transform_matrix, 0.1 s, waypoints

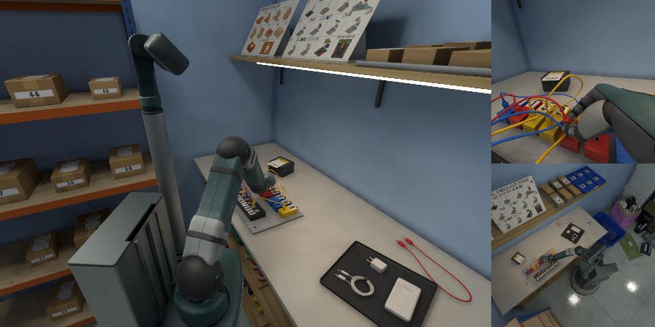R 209 683 68, -35 63 -69, 84 54 7, 1, tips 16 36 124, 17 58 125, 7 45 62. Base. Camera 219 -406 742, -8 89 -45, 100 7 -3
matrix: -0.417 0.840 -0.349 0.209 0.557 0.539 0.632 0.683 0.719 0.069 -0.692 0.068; gripper: 0.001; thumb: 0.016 0.036 0.124; index: 0.017 0.058 0.125; middle: 0.007 0.045 0.062
base: 0.000 0.000 0.000

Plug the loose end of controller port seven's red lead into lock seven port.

matrix: -0.416 0.839 -0.351 0.213 0.559 0.541 0.629 0.678 0.717 0.066 -0.694 0.067; gripper: 0.000; thumb: 0.017 0.051 0.119; index: 0.019 0.042 0.119
